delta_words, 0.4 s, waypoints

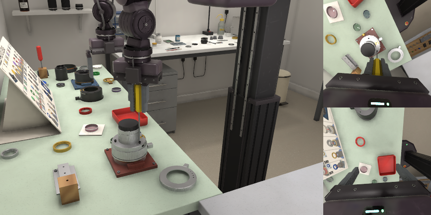R -186 296 984, 0 100 0, 91 0 41, 110. L -55 293 674, 0 100 0, 97 0 -24, 20. Base. Camera 471, 0 40 92, 100 -1 0

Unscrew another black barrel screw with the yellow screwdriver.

R right 0 L down 2 near 1 cw 2 close 20 B500500500
